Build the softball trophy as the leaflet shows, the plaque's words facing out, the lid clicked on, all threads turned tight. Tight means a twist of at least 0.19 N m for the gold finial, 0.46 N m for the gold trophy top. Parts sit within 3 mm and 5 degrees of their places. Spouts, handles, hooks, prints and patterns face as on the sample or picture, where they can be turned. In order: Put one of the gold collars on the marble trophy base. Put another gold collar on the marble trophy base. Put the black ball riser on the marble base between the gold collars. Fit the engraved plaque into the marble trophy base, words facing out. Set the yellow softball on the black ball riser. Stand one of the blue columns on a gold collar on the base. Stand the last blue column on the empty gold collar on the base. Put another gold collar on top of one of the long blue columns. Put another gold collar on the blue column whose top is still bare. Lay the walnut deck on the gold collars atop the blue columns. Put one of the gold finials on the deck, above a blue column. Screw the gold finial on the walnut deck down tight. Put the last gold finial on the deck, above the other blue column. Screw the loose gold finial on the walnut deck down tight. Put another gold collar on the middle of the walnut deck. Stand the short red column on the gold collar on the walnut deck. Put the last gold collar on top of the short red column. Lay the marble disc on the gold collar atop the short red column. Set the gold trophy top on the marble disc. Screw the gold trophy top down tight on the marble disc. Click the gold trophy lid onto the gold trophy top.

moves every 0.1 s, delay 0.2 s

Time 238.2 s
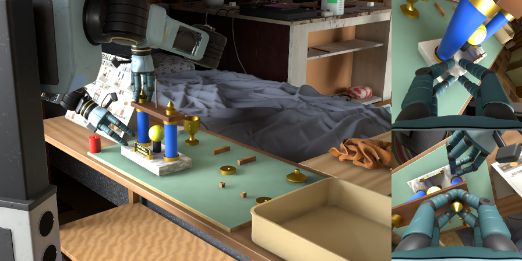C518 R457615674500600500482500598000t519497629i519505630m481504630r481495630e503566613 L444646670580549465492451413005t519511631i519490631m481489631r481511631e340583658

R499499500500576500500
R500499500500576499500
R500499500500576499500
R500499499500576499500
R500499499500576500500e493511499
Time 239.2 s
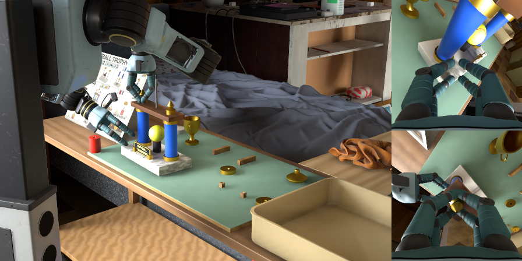C518 R457615674500600500598500480000t520498628i519506631m481504630r481496630e499575611 L444646670580549465492451413005t519511631i519490631m481489631r481511631e339583658

Rt499519488i500465473m500468475r500532475
hold
Rm500467475r500533475
Rt499515491i500469477m500471479r500529479
Rt499500499i500487490m500489492r500512492
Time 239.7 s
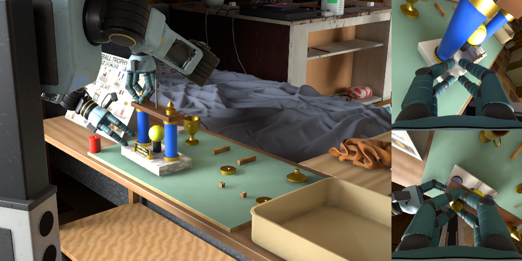C518 R457615674501600500592499461000t520500627i519506631m481504630r481495630e498576611 L444646670580549465492451413005t519511631i519490631m481489631r481511631e339583658

Rt499481503i500510498m500512500r500488500
Rt499475504i500520500m500521501r500480501
Rt499476503i500521502
Rt500487501i500516501m500514501r500486501
Rt500496500i500506500
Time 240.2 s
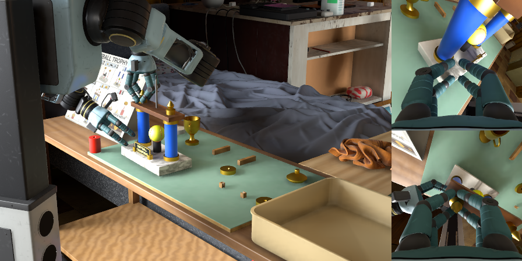C518 R457615673501600500592499461011t519485630i519512629m481512630r481488630e498576611 L444646670580549465492451413005t519511631i519490631m481489631r481511631e339583658

Ri500502500
R500500500500488500500t500501500r500499500
R500500500500467500500
R500500500500446501500
R500500500500432501500
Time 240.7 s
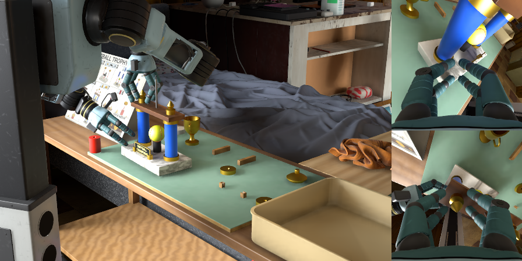C518 R457615673501600500593499463037t519473631i519526631m481526631r481474631e498576612 L444645669580549465492451413005t519511631i519490631m481489631r481511631e340583658

R500500500500426501500e509485502
R500499500500424500500 Lm500482504
R501499499500424500500
R500499499500424500500
R500500500500424500500
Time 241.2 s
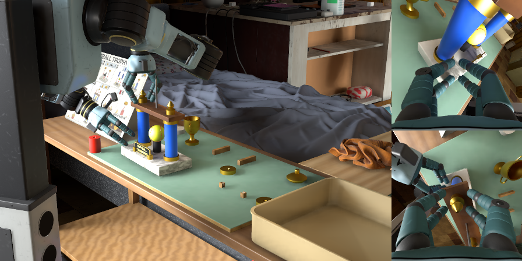C518 R457615674500600500591500541036t519474631i519526631m481526631r481474631e501572612 L444645669580549465492451413005t519511631i519490631m481489631r481511631e340583658

R500500500500423500500
R501500500500423500500
R500500499500423500500e505488502
R500500499499423500500
R500500500499424500500
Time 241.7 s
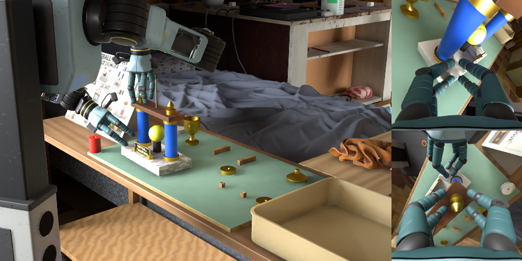C518 R457615674500600500515499599036t519474631i519526631m481526631r481474631e503568613 L444645670580549465492451413005t519511631i519490631m481489631r481511631e340583658

R501500500499424500500
R501500500500424500500
R500500500500423500500
R500499500500423500500e503489502 Lm500483504
R500500499500423500500
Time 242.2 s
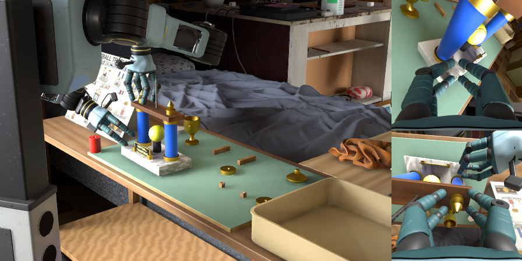C518 R457615674500600500425500566036t519474631i519526631m481526631r481474631e504564614 L444645670580549465492451413005t519511631i519490631m481489631r481511631e340583658

R500499500500423500500
R500500499499423500500
R500499500499423500500
R500500499500423500500
R500500500500423500500
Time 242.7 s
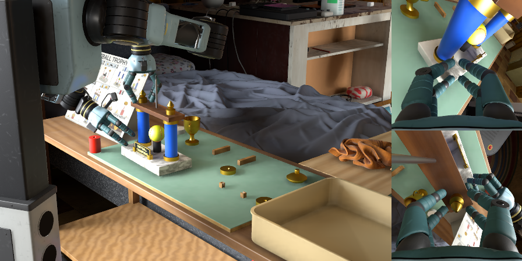C518 R457615674500600500404500472036t519474631i519526631m481526631r481474631e505560614 L444645670580549465492451413005t519511631i519490631m481489631r481511631e339583658

R500500499500423500500e501491502
R500500499500424500500
R497500500500436500500
R493499500500457500500 Lm500483505
R488499499
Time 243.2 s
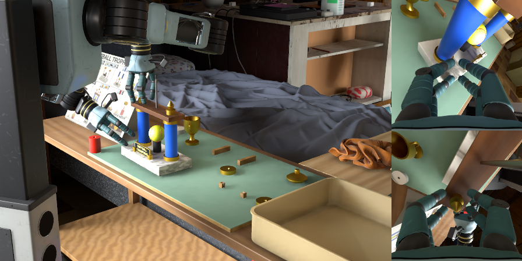C518 R457615673500600500473500404036t519474631i519526631m481526631r481474631e505558615 L444645670580549465492451413005t519511631i519490631m481489631r481511631e340583658

R486499499
R488500499500497500500
R492500499
hold
hold
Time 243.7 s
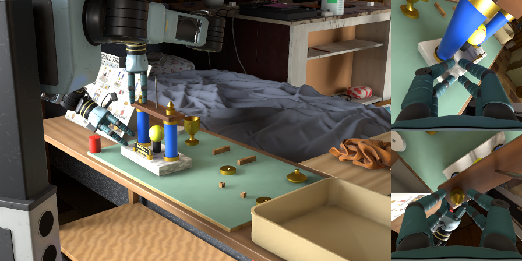C518 R453614673500600500510500400036t519474631i519526631m481526631r481474631e504557616 L444645670580549465492451413005t519511631i519490631m481489632r481511631e340583658

Lm500482504
hold
hold
Lm500482503
R501501499
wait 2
R500500500
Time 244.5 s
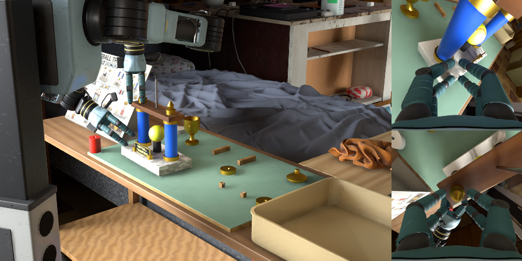C518 R452615673500600500510500400036t519474631i519526631m481526631r481474631e503557617 L444646670580549465492451413005t519511631i519490631m481489631r481511631e340583658

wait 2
Lm500483504
Rt500505500i500496500m500496500r500505500
hold
Rt500505500i500496500m500496500
Rt500505500i500496500m500496500r500505500
Rt500505500i500496500m500496500r500505500
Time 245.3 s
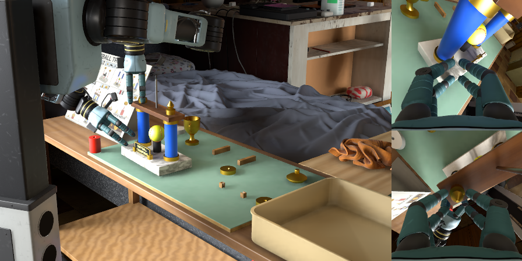C518 R452615673500600500510500400029t519478631i519523631m481523631r481478631e503557617 L444646670580549465492451413005t519511631i519490631m481489631r481511631e340583658

Rt500505500i500496500m500496500
Rt500499500i500501500m500496500r500505500
Rt500499500m500496500r500505500
Rm500496500
Rm500496500r500505500 Lm500483505
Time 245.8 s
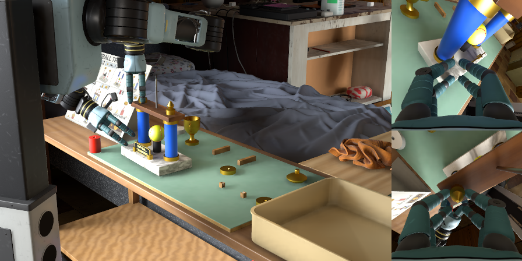C518 R452615673500600500510500400025t519481631i519522631m481518631r481484631e503557617 L444646670580549465492451413005t519511631i519490631m481489631r481511631e340583658

Rm500496500r500505500
Rm500496500
Rm500496500r500505500
Rm500496500r500505500
Rm500496500r500505500
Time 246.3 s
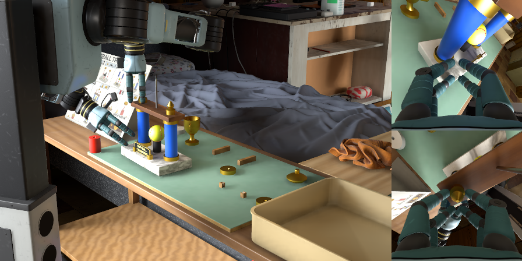C518 R452615673500600500510500400026t519480631i519522631m481512631r481490631e503557617 L444645670580549465492451413005t519511631i519490631m481489631r481511631e340583658

Rt500506498i500492498m500493497r500507497
Rt500520492i500472488m500476486r500524485
Rt500530484i500458474m500463471r500537469
R500500499500501500500t500532481i500455469m500461466r500539464 Lm500482504
R500499500500507500500m500461466
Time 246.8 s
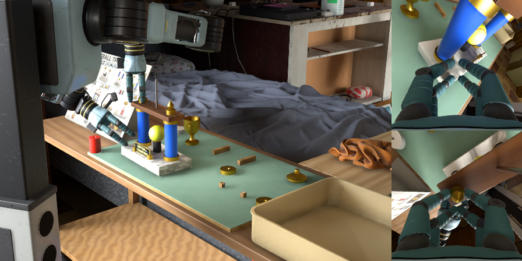C518 R452615673500600500510500400020t519483630i519519630m481507629r481496630e503557617 L444646670580549465492451413005t519511631i519490631m481489631r481511631e339583658

R500499501500515500500
R500499502500521500500i500456469
R500499503500524500500
R501499503501526500500
R501499503501526500500
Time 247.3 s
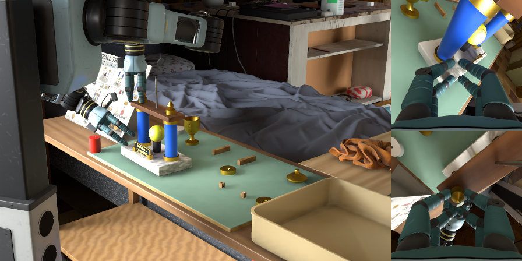C518 R452615674500600499496499400018t519484630i519518630m481506629r481497629e503558617 L444646670580549465492451413005t519511631i519490631m481489631r481511631e339583658

R501499503501526500500
R501499503500525500500 Lm500482503
R501499502500519500500
hold
Lm500482504
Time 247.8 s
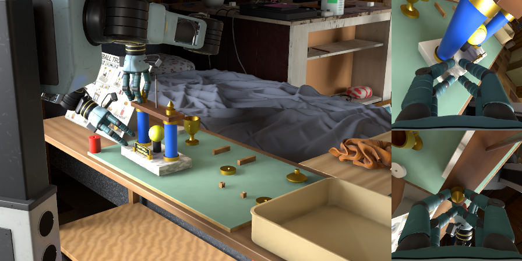C518 R453615676500600500464500407018t519484630i519518630m481506629r481497629e502559617 L444646670580549465492451413005t519511631i519490631m481489631r481511631e339583658

hold
hold
hold
R500499500500507500500e499497502
R500499501500515499500 Lm500481505
R501499502500521499500
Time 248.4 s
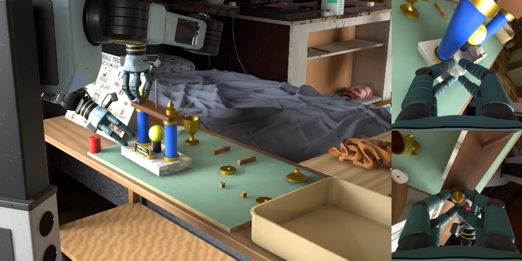C518 R453615676500600500457500410018t519484630i519518630m481506629r481497629e502559617 L444646670580549465492451413005t519511631i519490631m481489630r481511631e339583658

R501499502500524500500
R502499502500524500500
R502499502500525500500
R502499502500525500500
R502499502500525500500
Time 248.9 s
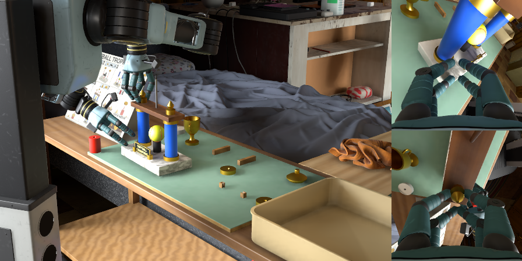C518 R454615677500600500435499424018t519484630i519518630m481506629r481497629e502559617 L444646670580549465492451413005t519511631i519490631m481489631r481511631e339583658

R502499501500525500500
R502499501500525499500
R502499501500525499500
R502499501500525500500
R503499501501525500500
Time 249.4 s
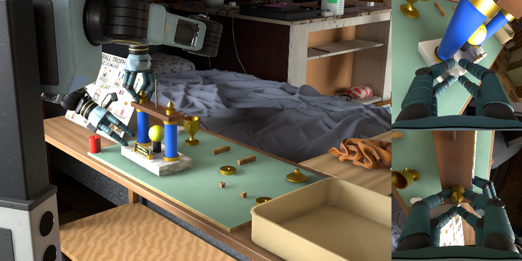C518 R455615678500600499415499448018t519484630i519518630m481506629r481497629e501560617 L444646670580549465492451413005t519511631i519490631m481489631r481511631e339583658

R503499501501525500500
R503499501500525500500 Lm500481505
R502499500500524500500e500499500
R501499500500518500500
hold
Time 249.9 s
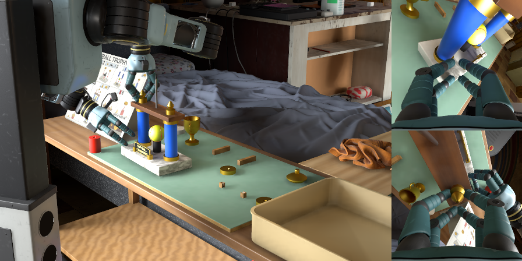C518 R456615678500600500403500478018t519484630i519518630m481506629r481497629e502561617 L444646670580550465492451413005t519511631i519490631m481489631r481511631e339583658

hold
hold
hold
R499499500500501500500
R499499500500502500500
R500499500500508500500
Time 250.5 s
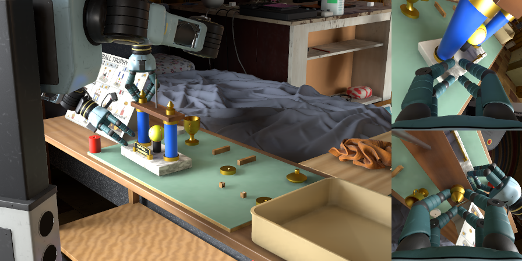C518 R457615678500600500401500490018t519484630i519518630m481506629r481497629e502561617 L444646670580550465492451413005t519511631i519490631m481489631r481511631e339583658

R501499500500514500500
R501499500500519500500
R502498500500522500500t500530483i500456468
R502498499500523500500
R502499499500524500500
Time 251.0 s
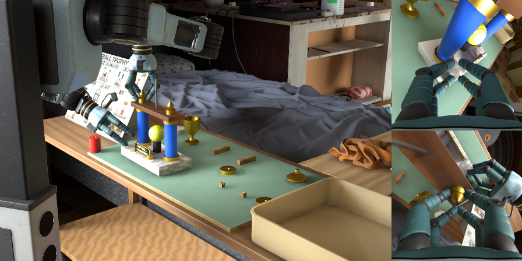C518 R457615678500600500400500503018t519484630i519518630m481506629r481497629e502561616 L444646670580550465492451413005t519511631i519490631m481489631r481511631e339583658

R502499499500524500500
R502499499500524500500 Lm500480504
R502498499500524500500
R502498499500524500500
R502498499500524500500
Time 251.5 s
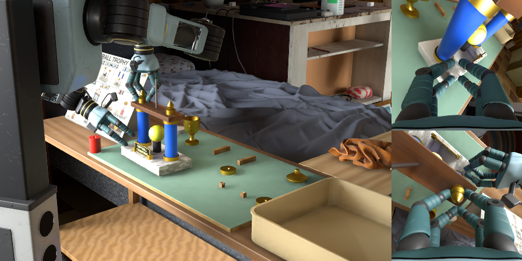C518 R459615678500600500405500532018t518484630i519518630m481506629r481497629e503562615 L444646670580550465492451413005t519511631i519490631m481489631r481511631e339583658

R502499498500523500500
R501498499500517500500
hold
hold
hold
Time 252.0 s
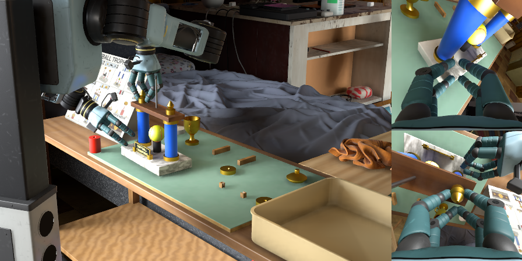C518 R460615677500600500418500557018t518484630i519518630m481506629r481497629e503563614 L444646670580550465492451413005t519511631i519490631m481489631r481511631e340583658

hold
hold
R499498500500508500500
R500498499500515500500
R501498498500521500500e502499499
R501499498500524500500
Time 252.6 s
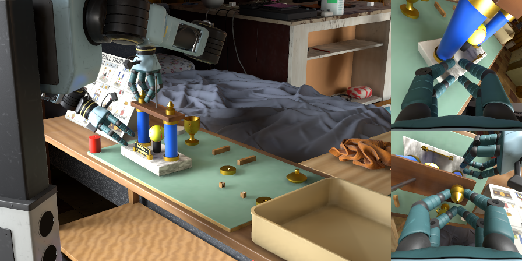C518 R460615677500600500421500561018t518484630i519518630m481506629r481497629e503563614 L444646670580550465492451413005t519511631i519490631m481489631r481511631e340583658

R501498498500525500500
R501498497500525500500
R501498497500525500500
R501498497500526500500
R501498497500526500500
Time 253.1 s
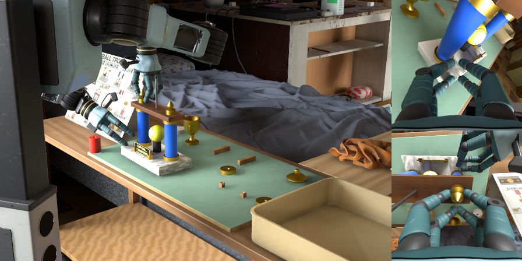C518 R461615676500600500442500581018t518484630i519518630m481506629r481497629e504564614 L444646670580550465492451413005t519511631i519490631m481489631r481511631e339583658

R501498497500525500500
R500498498500518500500
hold
hold
R499498501500503500500
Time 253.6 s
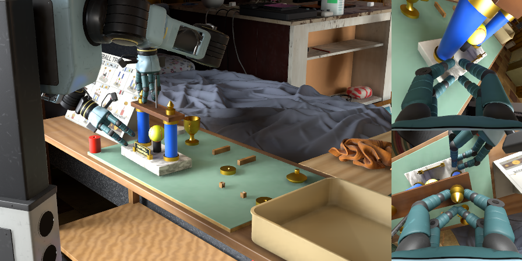C518 R462615675500600500467500595018t518484630i519518630m481506629r481497629e505565612 L444646670580550465492451413005t519511631i519490631m481489631r481511631e339583658

Lm500481505
hold
R499498500500502501500
R499498500500508501500
R500498499500514500500i499457467
R500498499500514500500i499457467 Lm500481504
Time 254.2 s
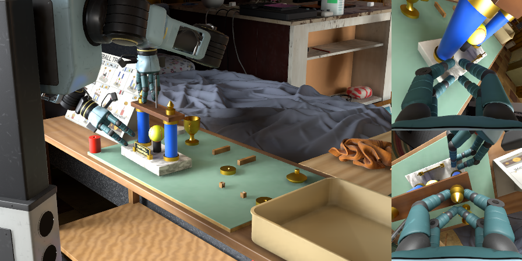C518 R462615675500600500470500595018t518484630i519518630m481506629r481497629e505565612 L444645670580550465492451413005t519511631i519490631m481489631r481511631e339583658

Ri499457467
Ri499457467
Ri499457467
Ri499457467
Ri498457467
